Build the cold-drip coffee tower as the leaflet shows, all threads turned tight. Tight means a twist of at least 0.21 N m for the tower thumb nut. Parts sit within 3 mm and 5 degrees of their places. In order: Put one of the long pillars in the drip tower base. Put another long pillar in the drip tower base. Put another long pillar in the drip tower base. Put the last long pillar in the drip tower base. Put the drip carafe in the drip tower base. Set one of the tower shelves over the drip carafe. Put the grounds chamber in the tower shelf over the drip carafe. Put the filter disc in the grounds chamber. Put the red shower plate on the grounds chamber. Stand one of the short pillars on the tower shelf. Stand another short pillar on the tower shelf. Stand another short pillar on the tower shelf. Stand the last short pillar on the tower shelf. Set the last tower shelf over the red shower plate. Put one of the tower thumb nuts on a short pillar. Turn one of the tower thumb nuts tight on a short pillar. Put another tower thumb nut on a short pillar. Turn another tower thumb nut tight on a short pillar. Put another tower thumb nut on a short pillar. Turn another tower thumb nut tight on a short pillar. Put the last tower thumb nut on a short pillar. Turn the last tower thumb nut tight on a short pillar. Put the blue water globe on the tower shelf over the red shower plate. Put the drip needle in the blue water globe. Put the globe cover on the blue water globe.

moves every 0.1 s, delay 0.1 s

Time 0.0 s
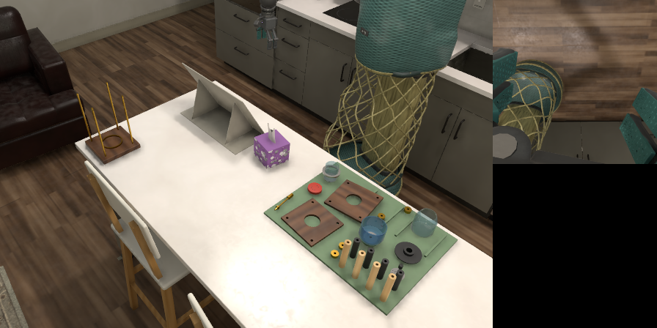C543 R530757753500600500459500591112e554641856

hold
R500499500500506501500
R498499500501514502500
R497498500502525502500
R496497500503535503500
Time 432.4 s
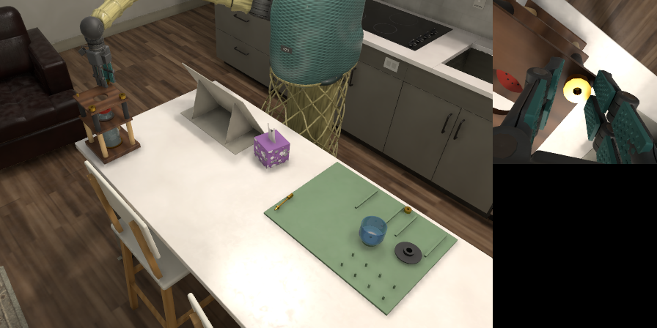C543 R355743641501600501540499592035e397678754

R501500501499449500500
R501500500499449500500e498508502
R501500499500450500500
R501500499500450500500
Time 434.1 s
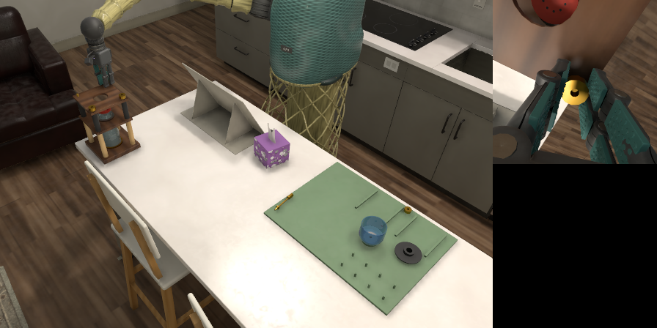C543 R355743642501600500425500566023e396682755

R501499498501551500500
R501499498501551500500e501498499
R501499498501551500500
R501499498501551500500
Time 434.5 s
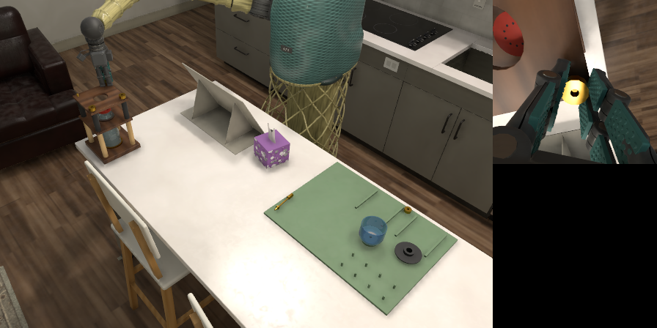C543 R355743642501600500493500600023e396680755

R501499498501551500500
R501499498501551500500
R501498498501551500500
R501499498501551500500e501497498
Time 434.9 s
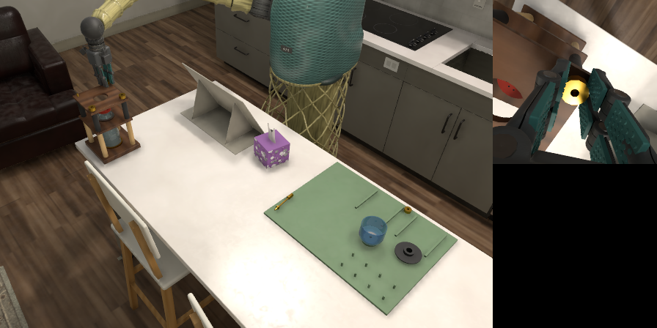C543 R355743642501600500565499576022e397678755

R501499498501550500500
R501498498501550500500
R501498498501551500500
R501498498501551500500
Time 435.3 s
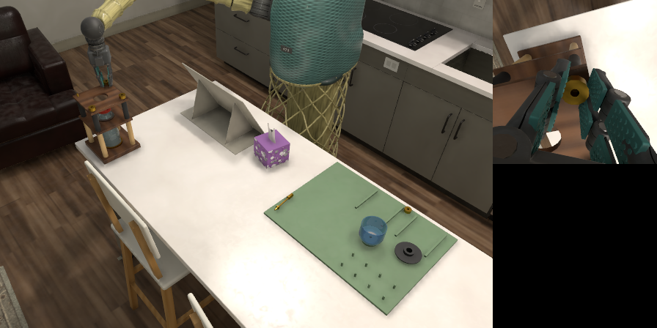C543 R355743642501600500600499509022e397676754

R502499499501551500500
R501498498500551500500
R501498498500551500500e501496499
R501498498501551500500
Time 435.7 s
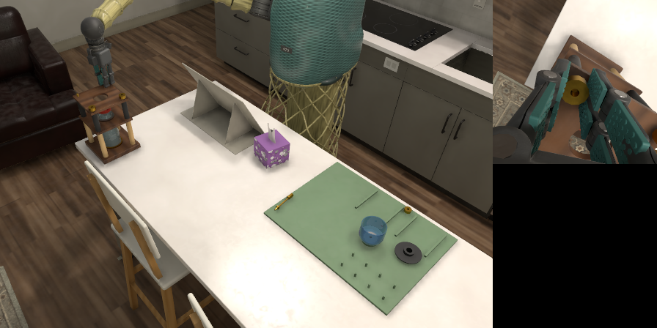C543 R355743642501600500577499436022e398673754

R501498498501551500500
R501498498501551500500
R501498498501550500500
R501498499501550500500
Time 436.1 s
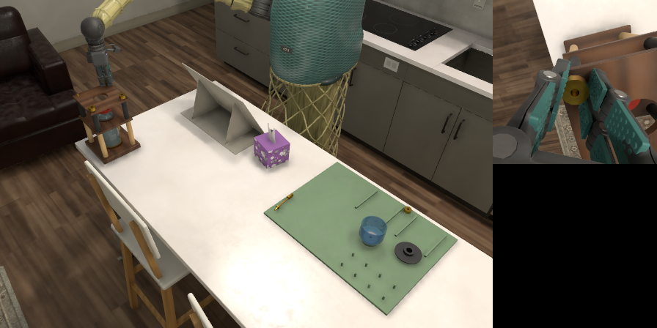C543 R355743642501600500510500400022e399671753

R501498499501551500500
R501498499501551500500e502494497
R501498499501551500500
R501498498501551500500
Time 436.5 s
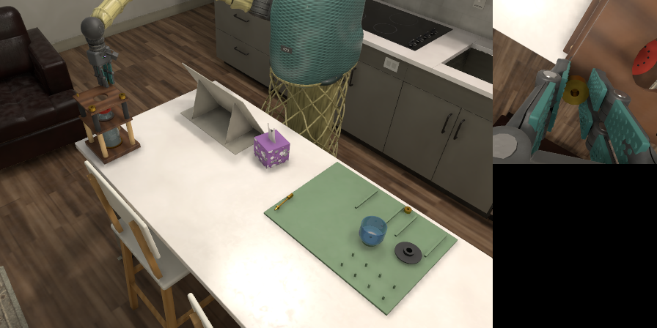C543 R355744642501600500437500422022e400667753

R501498498501551500500
R502498498501550500500e508479490
R501498499501537500500e511474490
R501497499501517500500
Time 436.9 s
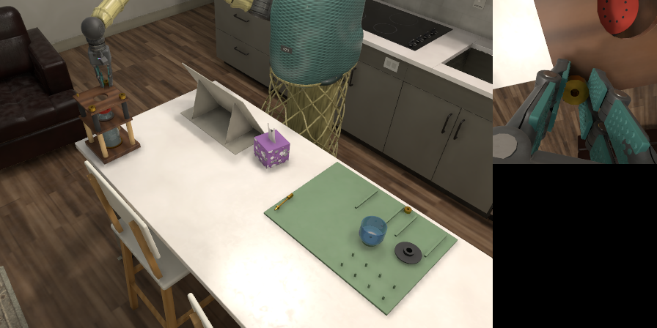C543 R355744642500600500401500488022e402662751

hold
hold
R501499500500500500500
hold
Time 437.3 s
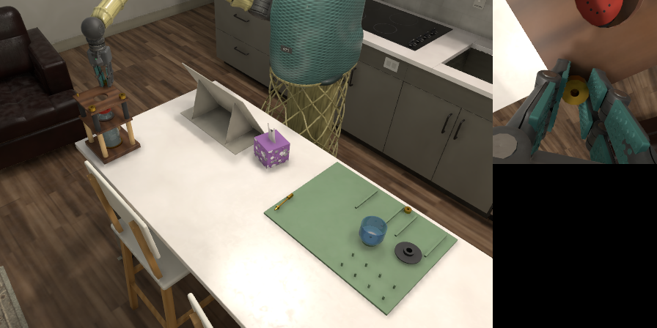C543 R355744642500600500400500504022e403658749

hold
hold
R501498499500499500512
R501497498500498500500
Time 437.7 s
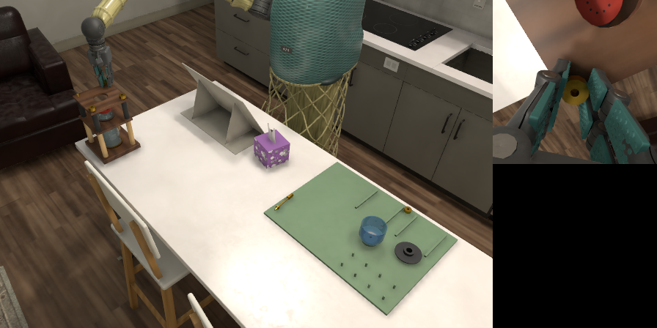C543 R355744642500600500400500504022e403658749

R501497498500498500500
R501499500500495500500
R501500500500478500500
R501500500500461500500
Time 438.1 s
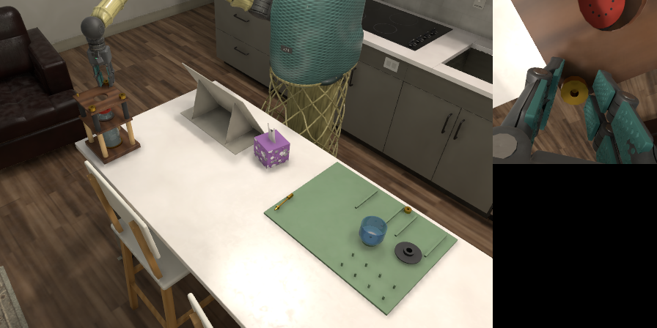C543 R355743641500600500400500495035e403658749

R501500501500452500500
R501500500499450500500
R501499500499449500500
R501500500500449500500
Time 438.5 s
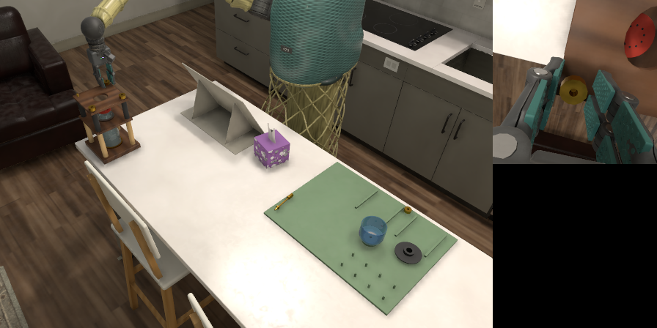C543 R355743642501600500429500430035e402662751

R501500500500449500500
R501500500499449500500
R501499500499449500500
R501499500500449500500
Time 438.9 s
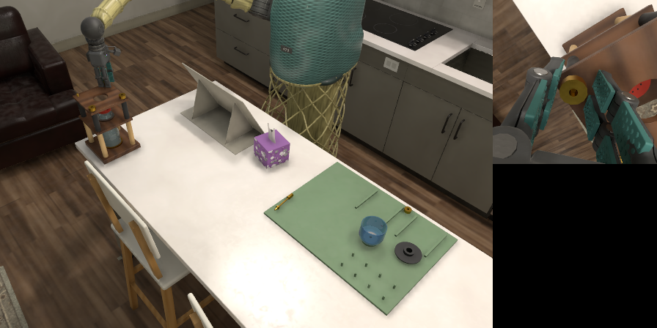C543 R355743642501600500500500400035e400666752

R501499500500449500500
R501500499499449500500
R501500500499449500500
R501499501499449500500
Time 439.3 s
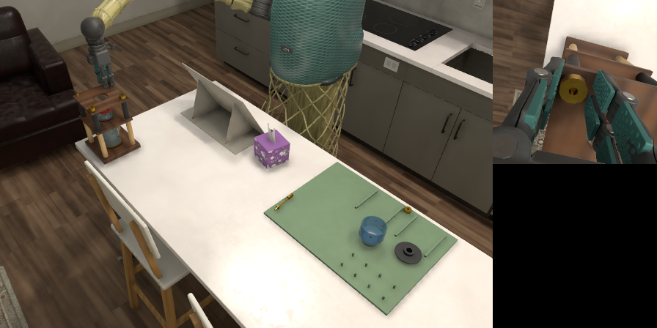C543 R355743641501600500570500429035e399669753

R501499500499449500500
R501500499500449500500
R501500499500449501500
R501499500499449500500
